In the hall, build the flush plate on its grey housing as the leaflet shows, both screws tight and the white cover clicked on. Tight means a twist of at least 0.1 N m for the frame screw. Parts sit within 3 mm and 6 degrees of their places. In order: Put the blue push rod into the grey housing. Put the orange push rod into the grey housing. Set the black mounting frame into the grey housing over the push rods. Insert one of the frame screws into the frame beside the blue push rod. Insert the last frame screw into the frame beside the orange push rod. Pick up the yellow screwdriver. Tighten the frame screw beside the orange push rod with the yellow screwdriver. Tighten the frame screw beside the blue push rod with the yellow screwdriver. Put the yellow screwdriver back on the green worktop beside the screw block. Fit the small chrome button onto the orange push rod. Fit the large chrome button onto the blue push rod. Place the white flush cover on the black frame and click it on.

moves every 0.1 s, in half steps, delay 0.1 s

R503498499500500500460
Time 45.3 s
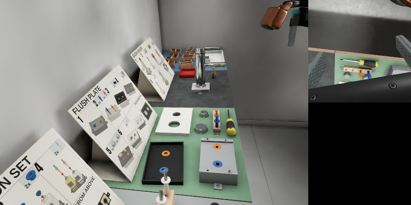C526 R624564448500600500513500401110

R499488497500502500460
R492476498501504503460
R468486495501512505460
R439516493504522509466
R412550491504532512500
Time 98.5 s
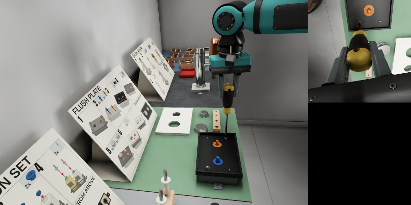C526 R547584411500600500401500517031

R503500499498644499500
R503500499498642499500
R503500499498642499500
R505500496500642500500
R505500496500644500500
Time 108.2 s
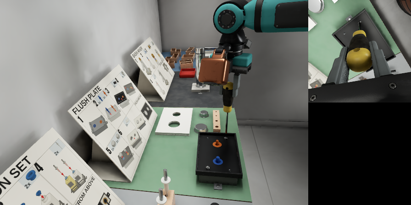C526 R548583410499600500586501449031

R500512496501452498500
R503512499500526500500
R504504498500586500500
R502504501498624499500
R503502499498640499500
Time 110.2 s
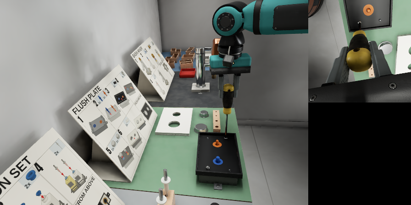C526 R547584411500600500403500523031

R499500497499646497500
R503500499498646499500
R501500498498646499500
R502500497500648500500
R502500497500640500500
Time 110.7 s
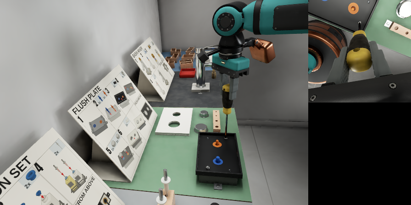C526 R547584411500600500470500595031

R502500501498602499500
R502500501
hold
hold
hold
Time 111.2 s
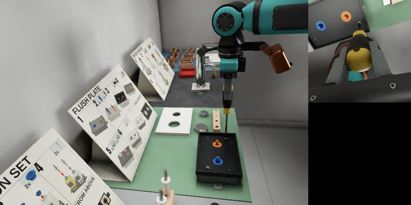C526 R547584411500600499534501594031

hold
R503492499
R503486499500494500500
R503486499500456500500
R505488496502410501500
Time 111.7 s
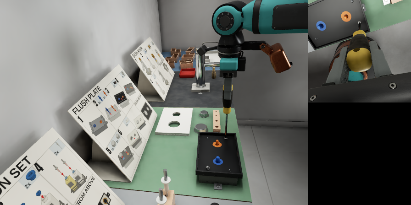C526 R547584411500600499532501595031

R503494495502376501500
R502496497502362501500
R501496498502358501500
R503496499502356501500
R502496497502354501500
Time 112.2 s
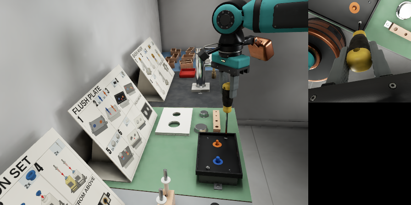C526 R547583411500600500448500585031

R502496497502354501500
R502498497502354501500
R500498500500356500500
R501496498500356500500
R502496501499356502500
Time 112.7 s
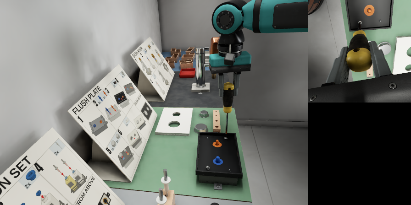C526 R547583410501600500400501498031

R503496499499354502500
R503496499499354502500
R503496499499356502500
R501496498499356502500
R504498498499356502500
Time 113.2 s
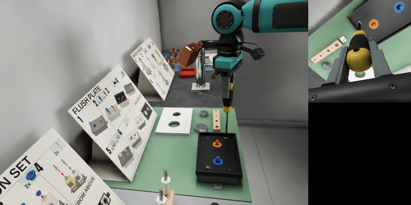C526 R547583411501600500442500418031

R504498498499354502500
R502498497500354500500
R502496497500356500500
R502496497500356500500
R504496498500356500500
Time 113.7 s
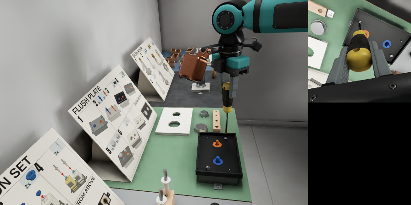C526 R547583410500600500550500413031

R504496498500354500500
R504498498500362500500
R502504501498400499500
R502512501498454499500
R503512499500526500500
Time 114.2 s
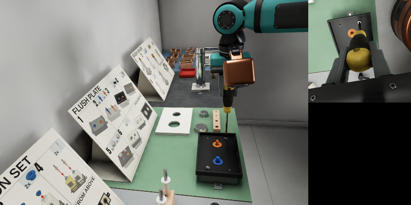C526 R547583410500600500599500486031

R504506498500586500500
R502504497501624498500
R498502499499640497500
R503502499498646499500
R504502498500646500500
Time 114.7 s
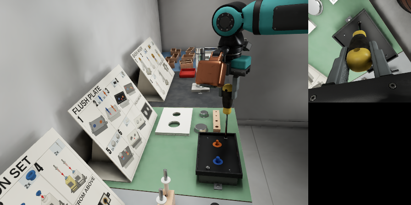C526 R547584411500600500571500429031

R504502500500648500500
R502502497501646498500
R500502496501648498500
R502502497501646498500
R504502498500648500500
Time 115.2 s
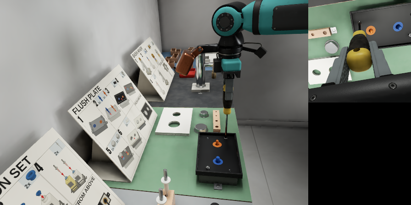C526 R547584411500600500486500401031

R504502498500646500500
R504502498500648500500
R500502500499646497500
R503500499498648499500
R503500499498646499500
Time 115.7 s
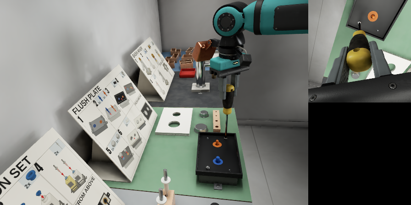C526 R547584411500600500404500472031

R504500498500648500500
R502500497501646498500
R501500498499646497500
R503500499498646499500
R503500499498648499500
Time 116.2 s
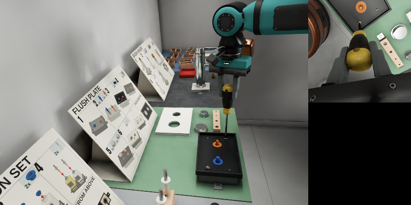C526 R547585411500600500427500568031

R504500498500648500500
R503500499498648499500
R503500499498640499500
R503500499498600499500
R504500498500556500500
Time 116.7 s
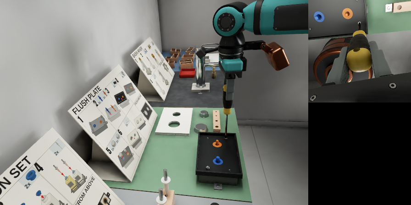C526 R548585411500600500520500598031

hold
hold
hold
hold
R502492497
R498486499499494497500
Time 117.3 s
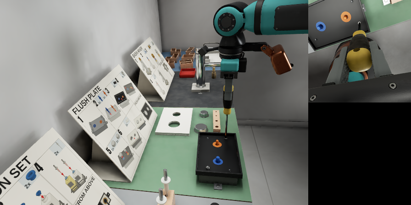C526 R548585411499600500534500594031

R499486497501456498500
R503488499500410500500
R502494497500374500500
R501496498500360500500
R503498499502358501500
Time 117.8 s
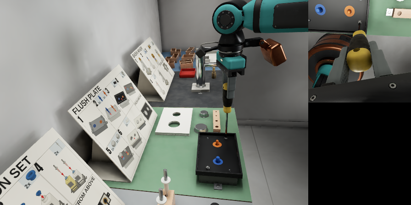C526 R547583410500600499496501600031

R501498498502356501500
R502496497502356501500
R502496497502354501500
R501496498500356500500
R504496500499356502500
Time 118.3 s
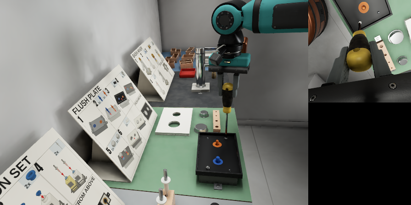C526 R547583410501600500408501538031

R503496499499356502500
R503496499499354502500
R504496498501354503500
R504496498501354503500
R503496499499356502500
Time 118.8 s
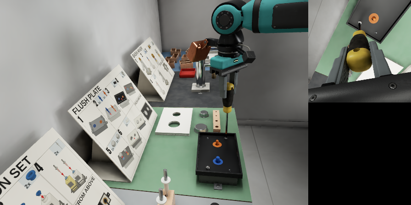C526 R547583411500600500420500440031

R502496497500356500500
R502498497500356500500
R504498498499356502500
R504496498499356502500
R502496497500354500500
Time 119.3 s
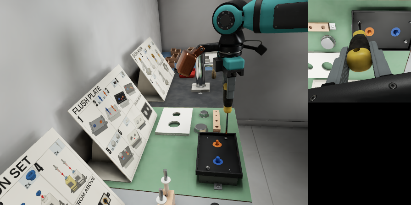C526 R547583410500600500511500401031

R501496498500354500500
R503498499500354500500
R502498501498356499500
R502498501498364499500
R503504499500402500500
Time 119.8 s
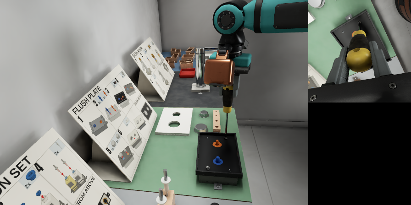C526 R547583410499600500586501450031

R503512499500452500500
R502510497501526498500
R500506496501586498500
R500504496501624498500
R504502498500640500500
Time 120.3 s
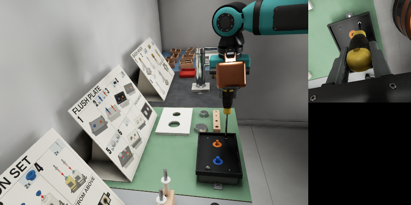C526 R547585410500600500593500462031

R503502499500644500500
R503502499500646500500
R504502498500646500500
R504502498500648500500
R504502498500648500500
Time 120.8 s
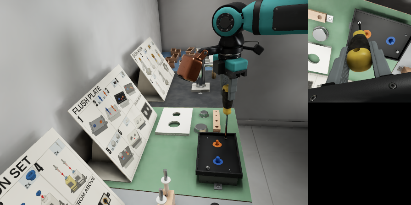C526 R547585410500600500517500401031

R503502499498648499500
R503502499498646499500
R501502498499646497500
R501502498499646497500
R501502498499646497500
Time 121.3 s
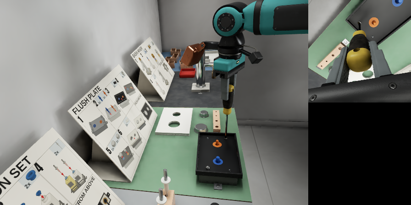C526 R547585411499600500423499436031

R505500496500648500500
R505500496500648500500
R505500496500648500500
R501500498498646499500
R502500501497646498500
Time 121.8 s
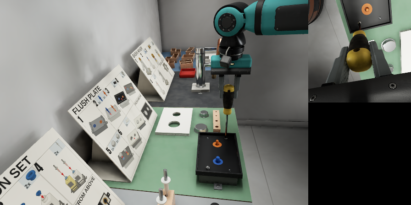C526 R548585410499600501406499533031

R501500498498646499500
R501500498498646499500
R503500499498646499500
R501500498498648499500
R501500498498640499500
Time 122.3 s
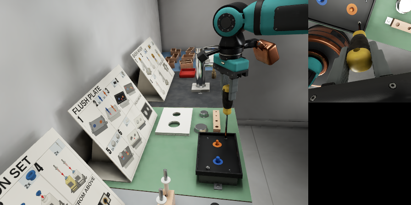C526 R548585411499600500480500598031

R501500498498602499500
hold
hold
R502500497500506500500
R502500497
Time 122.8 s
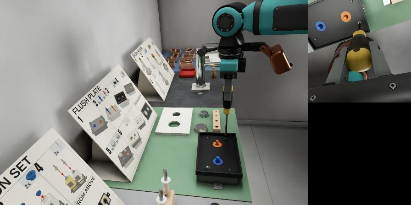C526 R547585411500600500534500594031

hold
hold
R503492499
R504486498500494500500
R501486498500456500500
R501488498500410500500
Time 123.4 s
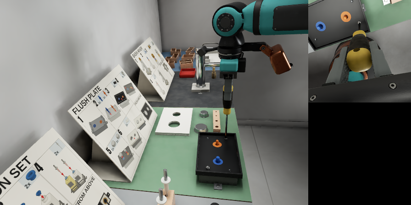C526 R547584411500600500534500594031

R501494498500376500500
R500496500500362500500
R504496498502356501500
R502496497502356501500
R502496497502354501500
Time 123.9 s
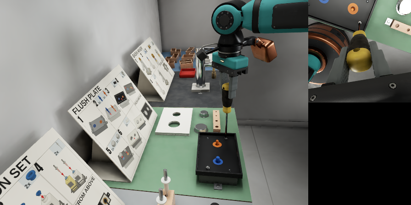C526 R547583411500600499456501590031

R502498497502356501500
R502498501499356502500
R503498499499356502500
R503496499499354502500
R504496498501354503500
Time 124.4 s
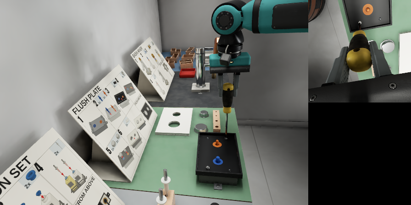C526 R547583411501600499400501509031

R504496498501354503500
R504496498501356503500
R499496497500356500500
R502496497500356500500
R502496497500356500500
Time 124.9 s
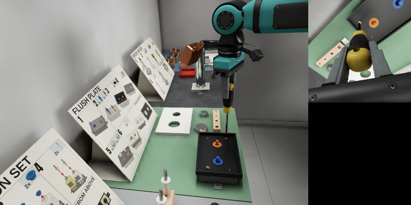C526 R547583411500600500442500418031

R505498499499354502500
R505496499499354502500
R504498498500354500500
R504496498500356500500
R503496499500356500500
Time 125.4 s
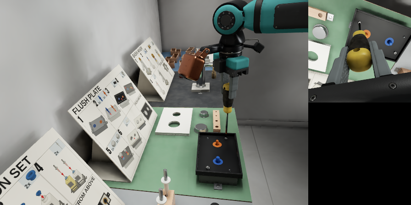C526 R548583410500600500541500409031

R500496500498356499500
R501498503498362499500
R503506499500402500500
R504512498500454500500
R504510498500526500500
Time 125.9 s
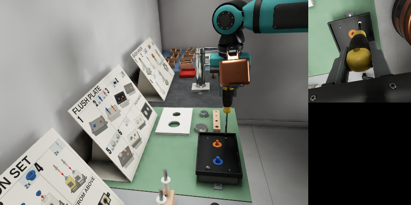C526 R547583411500600500597500476031

R500504496501584498500
R498504499499624497500
R500502500499640497500
R503502499500646500500
R505502496502646501500
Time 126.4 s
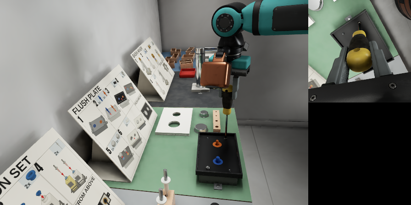C526 R547585410500600500578499437031

R505502496502646501500
R504502498500646500500
R502502501498648499500
R503502499498648499500
R502502497501648498500
